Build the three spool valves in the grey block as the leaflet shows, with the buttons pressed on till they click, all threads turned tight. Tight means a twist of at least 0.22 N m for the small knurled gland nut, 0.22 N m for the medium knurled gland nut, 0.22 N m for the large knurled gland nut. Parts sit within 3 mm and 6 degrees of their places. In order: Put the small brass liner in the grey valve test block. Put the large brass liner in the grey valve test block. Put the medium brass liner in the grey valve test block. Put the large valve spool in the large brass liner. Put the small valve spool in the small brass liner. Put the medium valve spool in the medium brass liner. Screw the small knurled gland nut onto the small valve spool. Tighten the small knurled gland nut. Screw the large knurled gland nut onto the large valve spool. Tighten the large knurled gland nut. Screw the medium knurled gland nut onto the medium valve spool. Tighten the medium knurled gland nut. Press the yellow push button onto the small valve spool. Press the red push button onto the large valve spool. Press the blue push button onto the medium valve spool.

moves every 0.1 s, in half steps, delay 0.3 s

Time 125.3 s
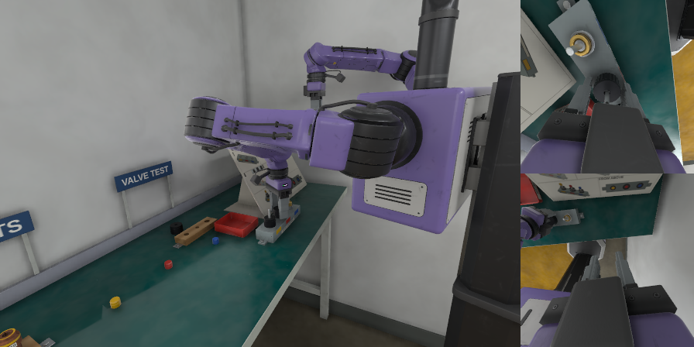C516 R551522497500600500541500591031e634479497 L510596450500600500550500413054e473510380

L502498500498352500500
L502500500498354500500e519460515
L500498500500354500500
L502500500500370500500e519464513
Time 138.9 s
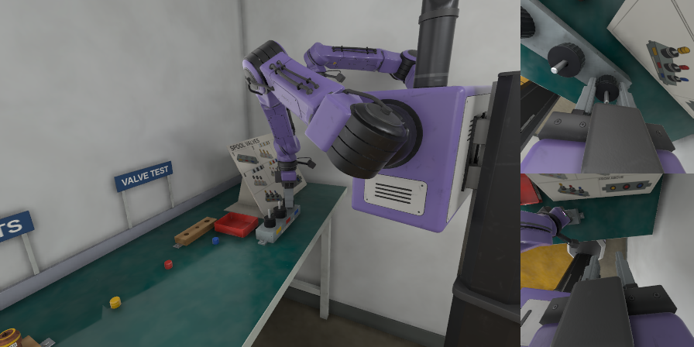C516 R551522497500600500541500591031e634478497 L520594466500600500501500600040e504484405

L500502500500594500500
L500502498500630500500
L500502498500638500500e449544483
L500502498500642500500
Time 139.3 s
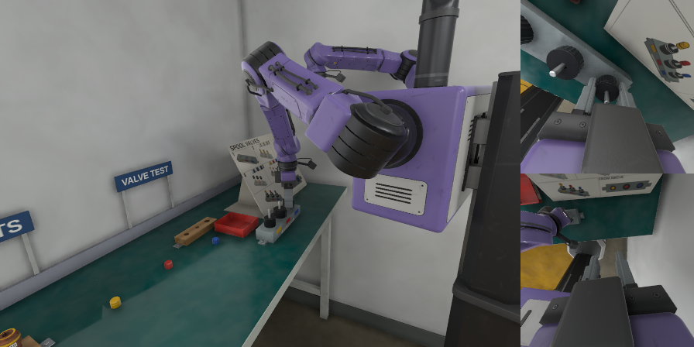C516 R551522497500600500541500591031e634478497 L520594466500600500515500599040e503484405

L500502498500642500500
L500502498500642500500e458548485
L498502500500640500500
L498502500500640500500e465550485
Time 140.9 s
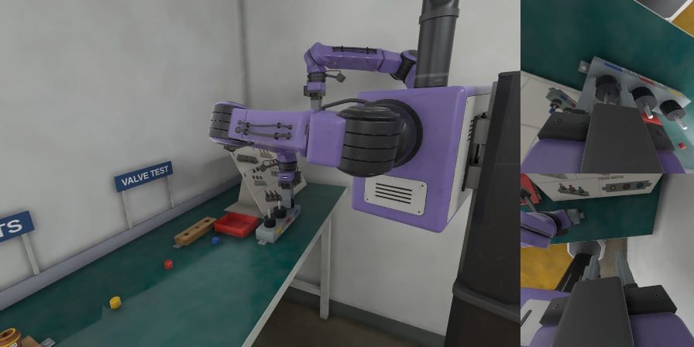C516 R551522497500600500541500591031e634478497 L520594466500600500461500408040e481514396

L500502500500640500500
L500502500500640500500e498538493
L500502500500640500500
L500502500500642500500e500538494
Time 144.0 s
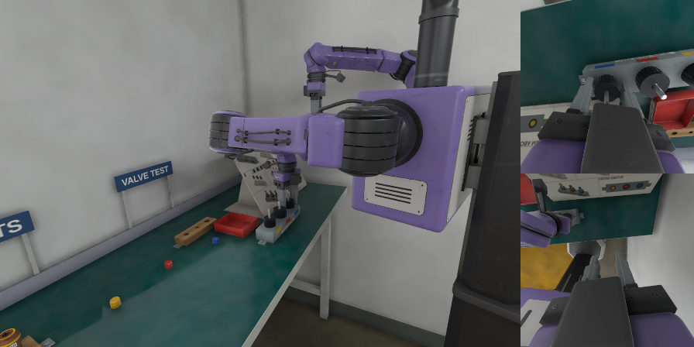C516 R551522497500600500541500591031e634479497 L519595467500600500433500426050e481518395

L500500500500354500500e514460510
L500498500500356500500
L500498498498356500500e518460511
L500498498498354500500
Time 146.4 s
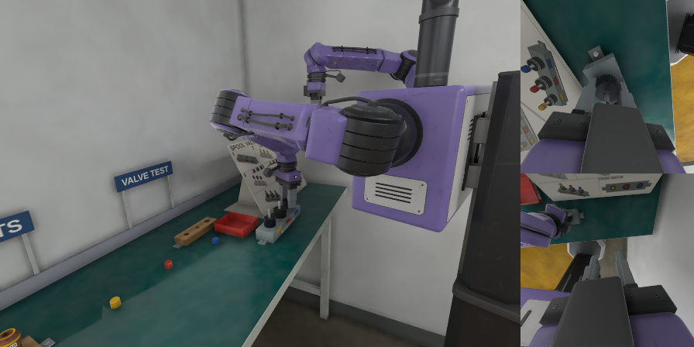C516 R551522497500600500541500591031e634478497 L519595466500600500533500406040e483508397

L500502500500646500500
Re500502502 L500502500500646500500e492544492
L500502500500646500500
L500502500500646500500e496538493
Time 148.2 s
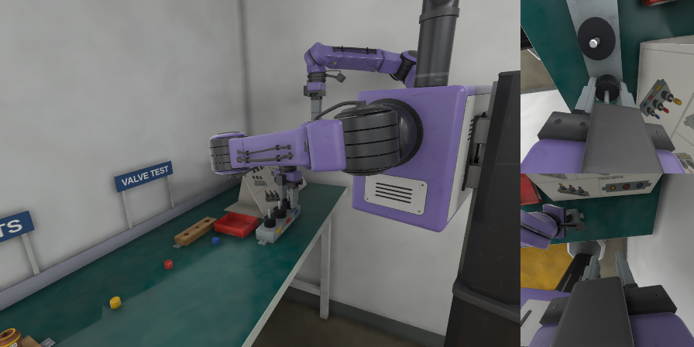C516 R551522497500600500541500591031e634479498 L520595467500600500434500575040e480530393

L498502500500400500500e498476501
L498500500500364500500e499472504
L500500500500356500500
L500498500500354500500e501468504
L500500500500354500500
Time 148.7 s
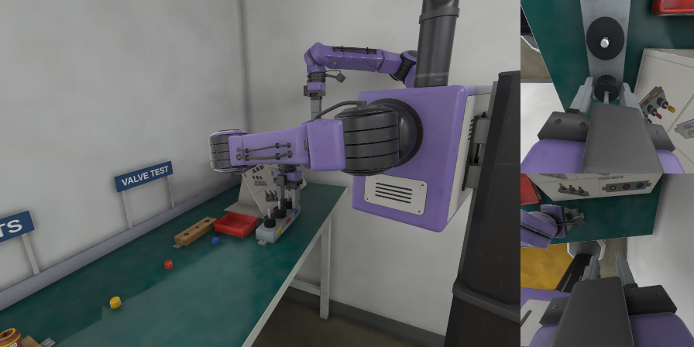C516 R551522497500600500541500591031e634479498 L520595467500600500418500557050e480527393

L500500500500354500500e501466504
L498500500500354500500
L499500498500354500500e505464505
L500498498500354500500
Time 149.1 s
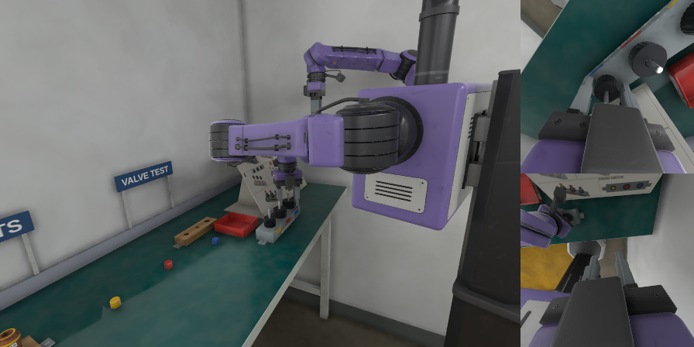C516 R551522497500600500541500591031e634478498 L520595467500600500404500473050e480522394

L500500498500354500500e508466508
L500498500500354500500
L500500500498354500500e512462509
L500500498498354500500
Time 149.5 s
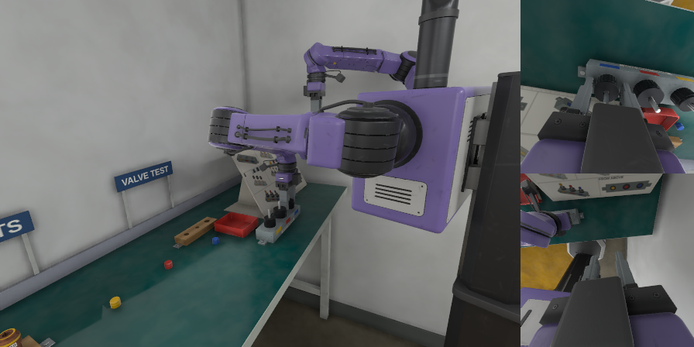C516 R551522497500600500541500591031e634479497 L519595466500600500460500408050e481515396

L500498498500354500500e514462508
L500498498500354500500
L502500499500354500500
L502500500500354500500e526456513
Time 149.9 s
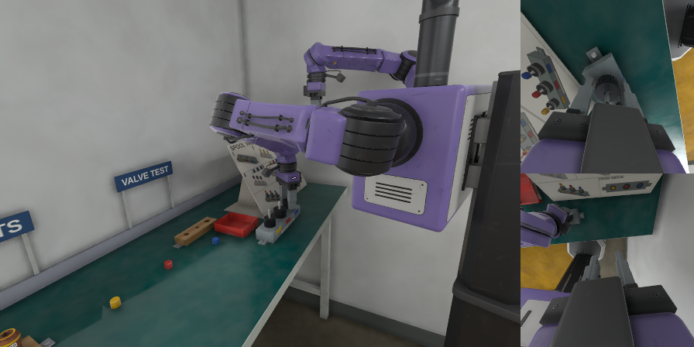C516 R551522497500600500541500591031e634479498 L519595466500600500546500411050e483508397

L500498500500356500500
L500498500500356500500e528458511
L500498500500354500500
L500500500500370498500
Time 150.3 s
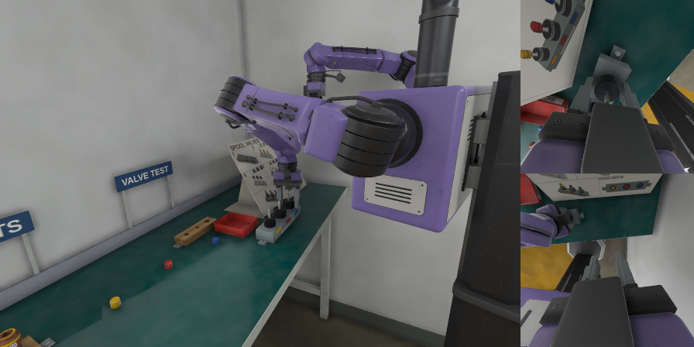C516 R551522497500600500541500591031e634479498 L520595466500600500598500480050e487500400

L500500500500452498500e511488505
L500500500500548500479
L500500500500616500500e464544487
L496500499500640500500
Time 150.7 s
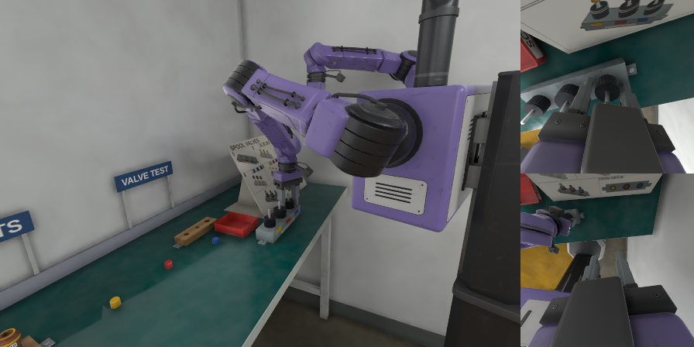C516 R551522497500600500541500591031e634479498 L520595466500600500579500562050e493492402

L498500500500646500500e463554484
L498500501500646500500
L498500501500646500500
L498500501500646500500e476548488
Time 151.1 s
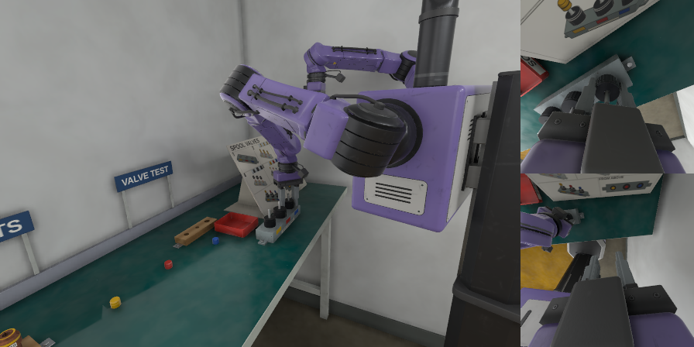C516 R551522497500600500541500591031e634479498 L520595466500600500598500521040e489497401

L500500502500646500500
L500500502500646498500e481546487
L500500502500646498500
L500500500500646498500e485546488
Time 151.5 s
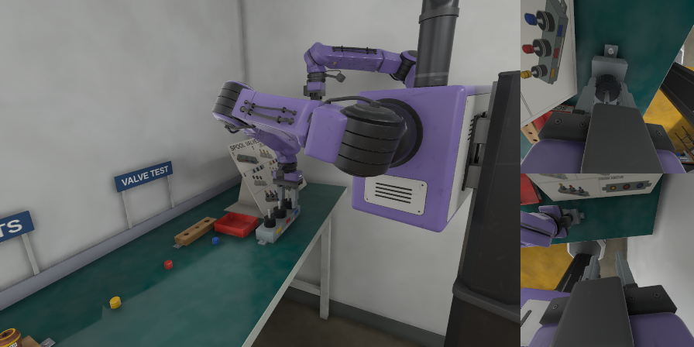C516 R551522497500600500541500591031e634479498 L519595466500600500578500437040e485505398

L500500500500646500500
L500500500500646500500e490544491
L500500500500644500500
L500500500500646500500e494540492
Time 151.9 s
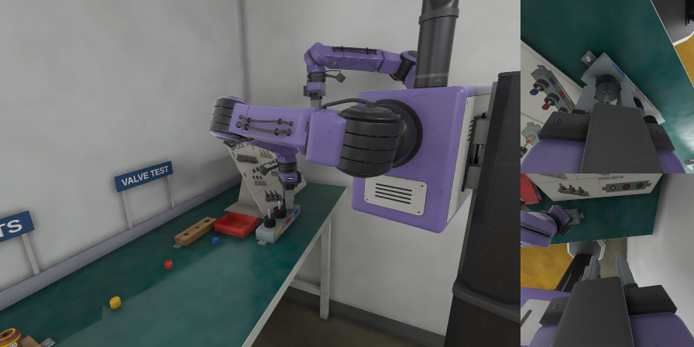C516 R551522497500600500541500591031e634479498 L519595466500600500500500400040e482512396

L500500498500646500500
L500500498500646500500e496540491
L500500498500646500500
L500500498500646500500e500536494
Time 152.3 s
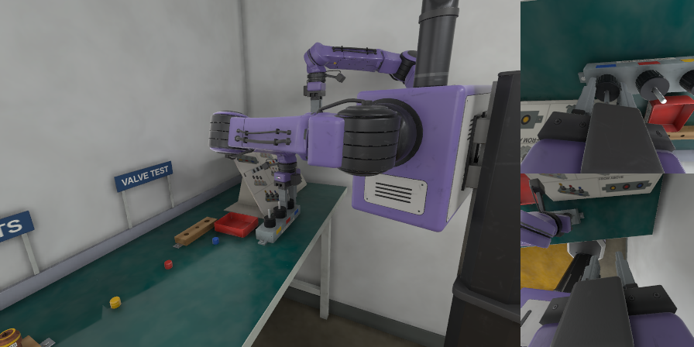C516 R551522497500600500541500591031e634479498 L519595467500600500423500436040e480519395

L500500498500646500500
L499500498500638500500e500534494
L499500498500596500500
L499500498500550500500
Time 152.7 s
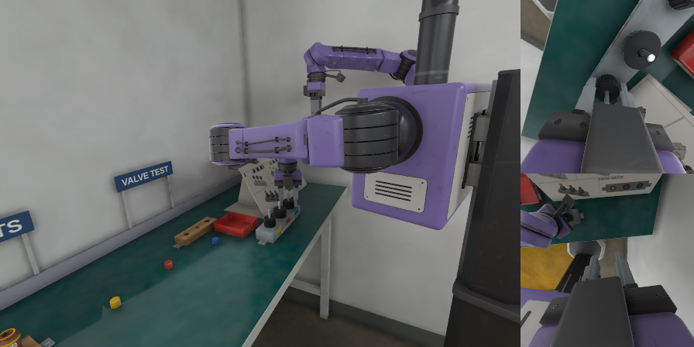C516 R551522497500600500541500591031e634478498 L520595467500600500402500519040e480525394

hold
hold
hold
L498500500500500500500
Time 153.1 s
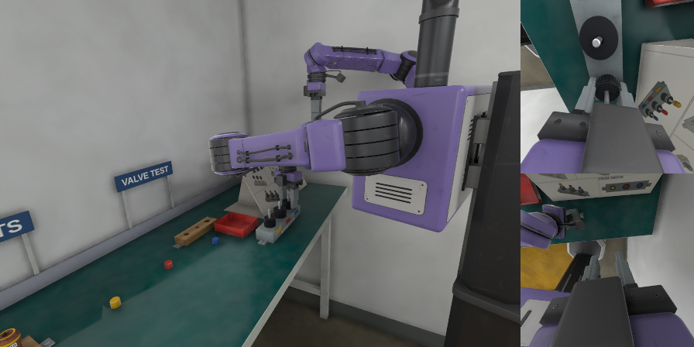C516 R551522497500600500541500591031e634479498 L520595467500600500433500574040e480530393

hold
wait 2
L498500500500448500510
L496500499500398500500e499478504
L498500500500362500500
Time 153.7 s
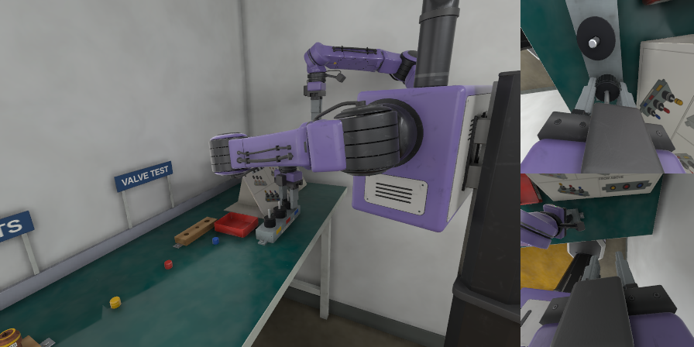C516 R551522497500600500541500591031e634479498 L520595467500600500435500576040e480530393

L500500498500354500500e500468506
L500498500500352500500
L500500498500352500500e502468507
L500500500500352500500
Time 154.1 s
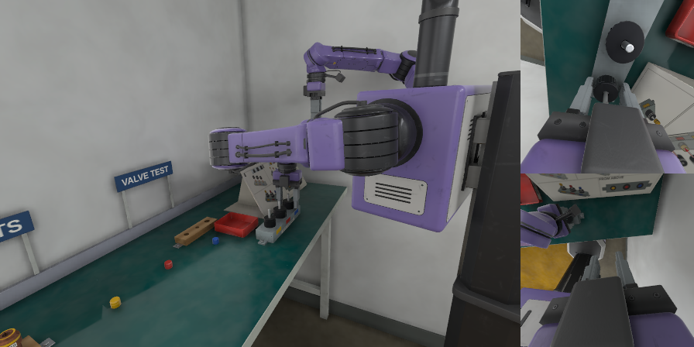C516 R550522497500600500541500591031e634479498 L519595467500600500404500527050e480527394

L500500498500352498500e503470505
L498498500500352500500
L500498498500352500500e507462506
L500500498500352500500
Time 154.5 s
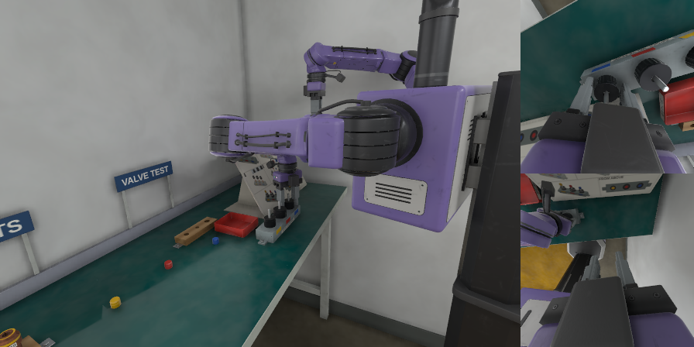C516 R551522497500600500541500591031e634479498 L520595466500600500419500441050e480520395

L500500498500354500500e510464509
L500498500498354500500
L500500500499352498500e514460510
L500500498500352498500e516460510
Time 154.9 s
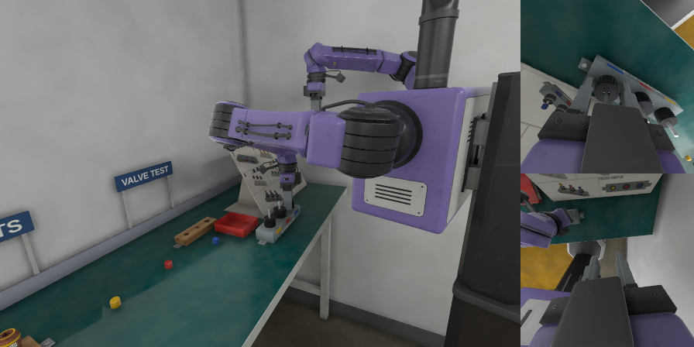C516 R551522497500600500541500591031e634479498 L520595466500600500496500400050e482514396

L500500498500352500500
L500498498500354500500e522458512
L500498500500352500500
L502498500500352500500e528458513
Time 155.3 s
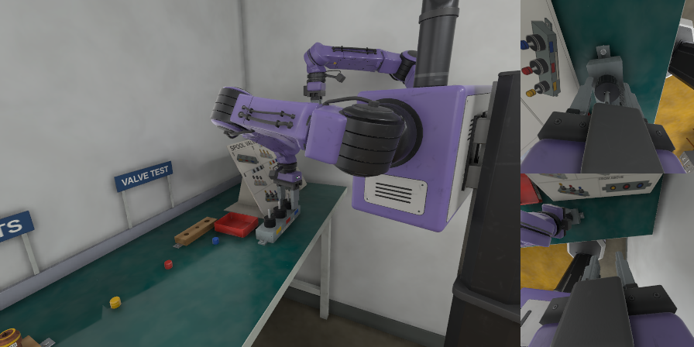C516 R551522497500600500541500591031e634479498 L519595466500600500575500434050e484506398

L502500500498352500500
L502500500498354500500e535458515
L500500500500370500500
L500498500500452500500
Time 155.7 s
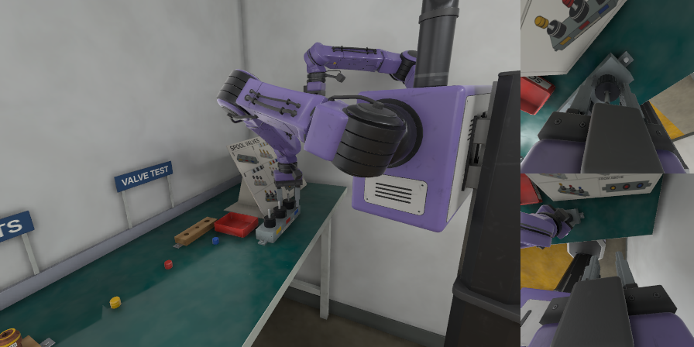C516 R551522497500600500541500591031e634479498 L520595466500600500598500518050e488498400

L500500500500546500479e484516492
L498500500500614500500
L498502500500640498500e459552483
L498502500500646498500
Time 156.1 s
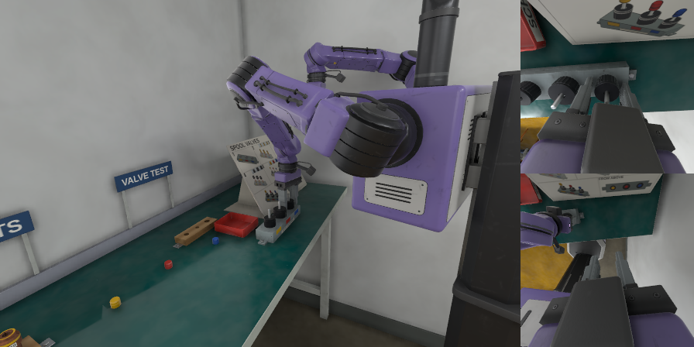C516 R551522497500600500541500591031e634479498 L520595466499600500577501563040e493493402

L498502500500648498500e465552483
L498502500500648498500
L498502500500648498500e473550485
L498502500500646500500
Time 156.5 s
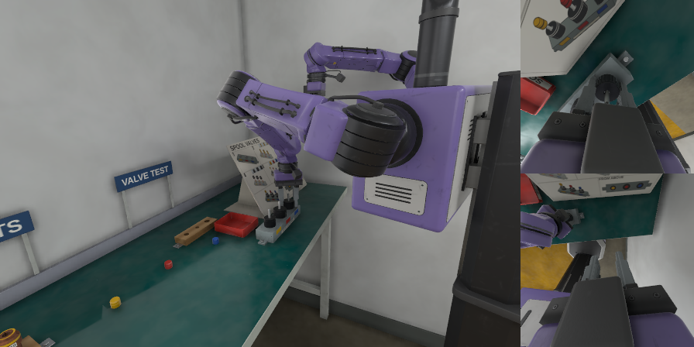C516 R551522497500600500541500591031e634479498 L520595466500600500600500494040e488499400

L500502502500646500500e479550486
L500502500500646500500
L500502500500646500500e486546490
L500502500500646500500
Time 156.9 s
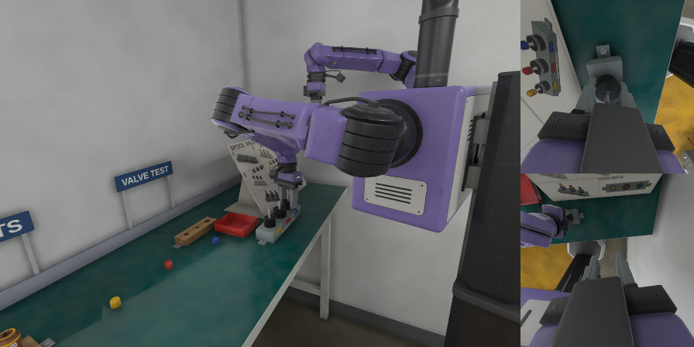C516 R551522497500600500541500591031e634479498 L519595466500600500558500419040e484506398

L500502500500646500500e490542491
L500502500500646500500e491542494
L500502500500646500500
L500502500500646500500e496544493
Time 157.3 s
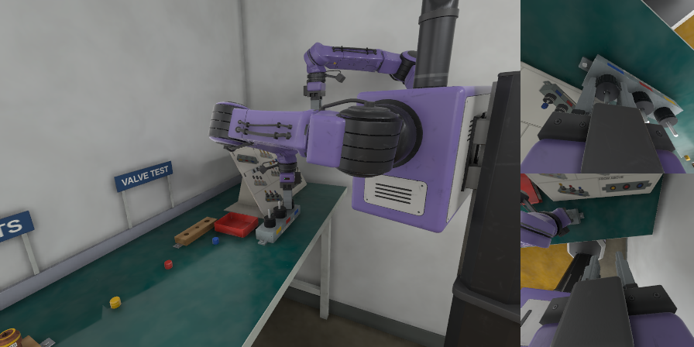C516 R551522497500600500541500591031e634479498 L519595467500600500464500407040e481515396

L500502500500648500500
L500502498500646500500e498540493
L500502498500646500500
L500502498500646500500e500536494
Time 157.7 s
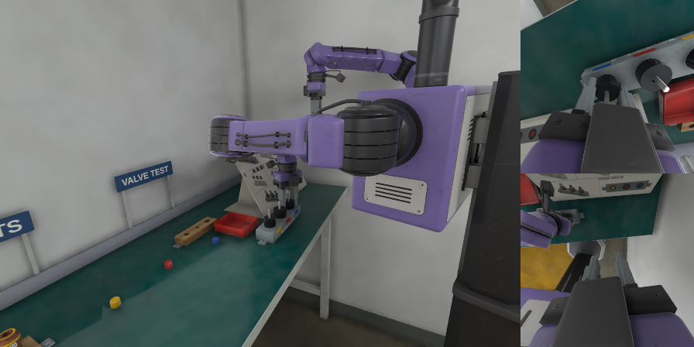C516 R551522497500600500541500591031e634479498 L520595467500600500409500459040e480520395

L500502498500638500500
L499502498500598500500
Le500514498
L500500500500518500500
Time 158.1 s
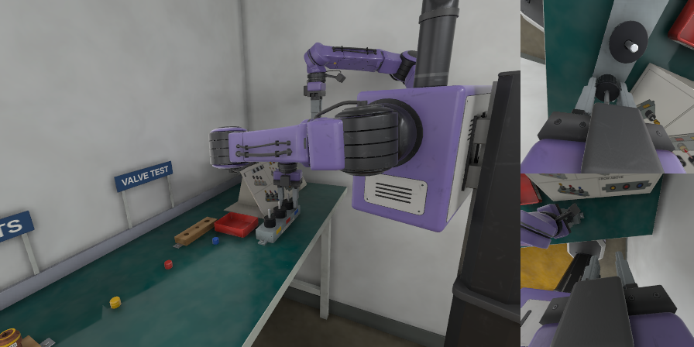C516 R551522497500600500541500591031e634479498 L520595467500600500410500544040e480527394

hold
hold
L500500500500504500512
hold
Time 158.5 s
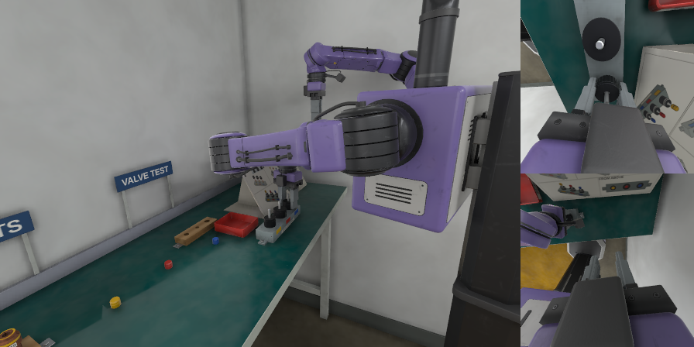C516 R551522497500600500541500591031e634479498 L520595466500600500428500570040e480529393

hold
hold
hold
L500490500
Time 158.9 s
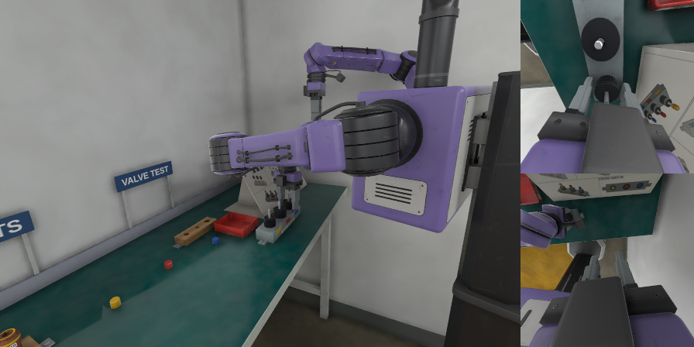C516 R551522497500600500541500591031e634479498 L520596466500600500429500571052e480530393

L500480500
L500464500
L500450498500498500500
L495426495500492500500e491460494
L485410486500484500485e486448484
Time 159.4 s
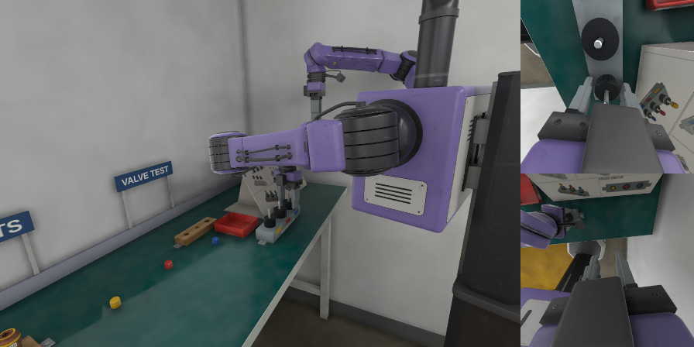C516 R551522497500600500541500591031e634479498 L520594466500600500430500571052e480529393

L462412463500464500500e471446453
L437428440500444500500e461448428
L417460421498422500500
L406486410498408500500
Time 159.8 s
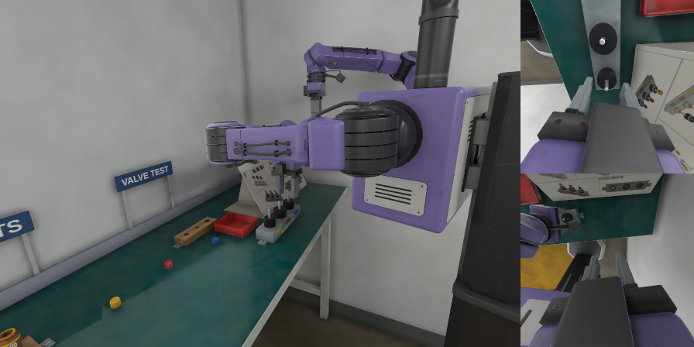C516 R551522497500600500541500591031e634479498 L519583466500600500427500568041e478522392

L403508405498398500500e463480381
L403516405498394500500e472490383
L403518405498392500500e480498383
L400520406498392500500
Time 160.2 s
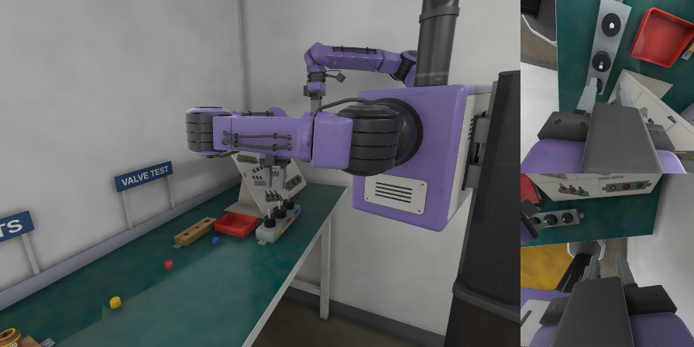C516 R551522497500600500541500591031e634479498 L506574454500600500406500533037e471514377

L401520404498392500500
L401520404500392500500
L400518406500394500500
L402520407498394500500e517512403
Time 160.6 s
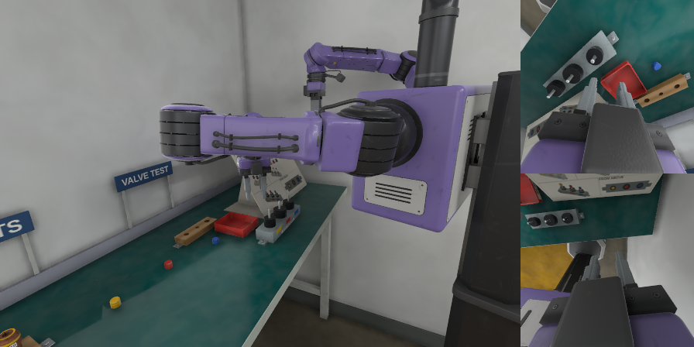C516 R551522497500600500541500591031e634479498 L489576437500600500405500470037e467513356

L402520407498394500500e521516410
L402520407498394501500e523518417
L403518405498394501500e526516422
L403518405498394500500
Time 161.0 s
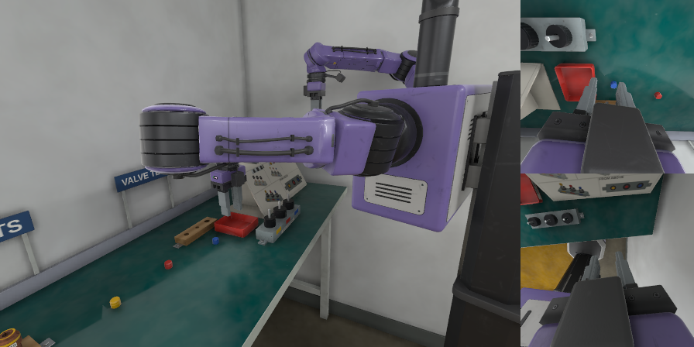C516 R551522497500600500541500591031e634479498 L472579421500600501443501418037e469513337

L403520405498394500500
L402520407500394500500
L402518407500394502500
L402518407500396502500
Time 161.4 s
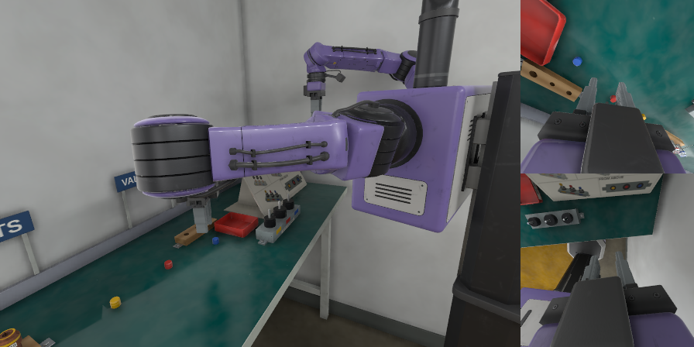C516 R551522497500600500541500591031e634479498 L455583404500600500504500400037e474516323

L402518407498398500500
L404520407498404500500
L405520412500418500500
L412524415500438502500
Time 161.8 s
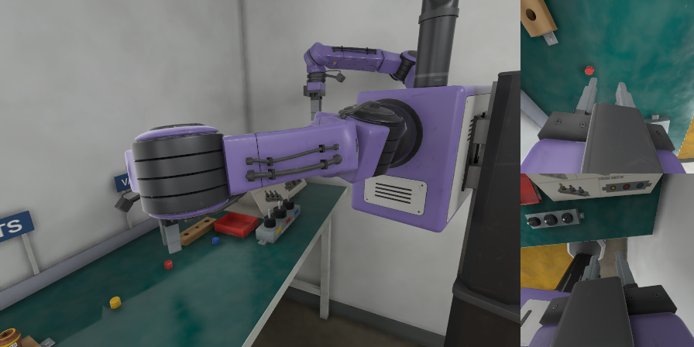C516 R551522497500600500541500591031e634479498 L438586387500600501564500423037e478518314

L429528430500462502500
L447534449498480501500
L470532472
L487526488
